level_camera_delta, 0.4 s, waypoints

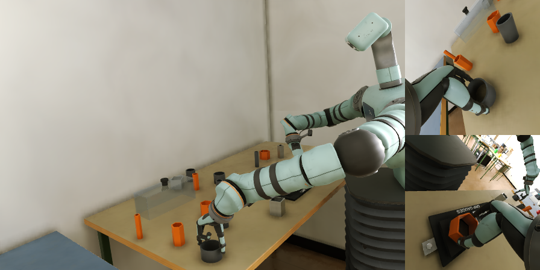R 380 449 1285, 13 99 3, -20 6 -98, 35, tips 13 7 104, 13 70 106, 5 38 53. L -17 472 789, 0 100 0, 79 0 -62, 43, tips 12 -1 105, 12 -78 106, 5 -37 62. Base. Camera 507, -2 20 98, 100 8 0

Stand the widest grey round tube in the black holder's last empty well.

R502505501497500513485t501515499i501485499m500500500 L500500500500500500503t500502500i500498500m500500501 B500500500
